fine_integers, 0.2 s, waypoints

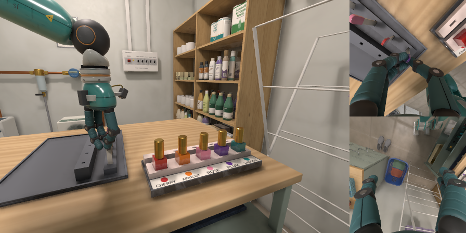R 329 -270 377, 0 0 -100, 0 100 0, 126, tips 0 -75 146, 12 74 147, -12 74 147. L 291 432 84, 1 1 -100, 24 -97 0, 0, tips 0 8 146, 12 -8 147, -12 -7 147. Base. Head 45 14. Camera 174 66 239, 68 69 -25, 71 -70 0
32915,-26995,37681,22,-31406,8,12610,0,-7490,14558,1152,7369,14671,-1151,7369,14671,29110,43174,8448,-31123,-3761,-219,0,0,762,14571,1152,-796,14707,-1152,-707,14661,0,0,0,7918,2497

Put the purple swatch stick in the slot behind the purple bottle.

32905,-26899,37757,15,-31429,-62,12610,0,-7487,14559,1152,7360,14675,-1151,7361,14675,29110,43174,10448,-31205,-3895,-55,28,0,135,14289,1151,-188,14431,-1151,-227,14460,16,-23,8,7896,2503
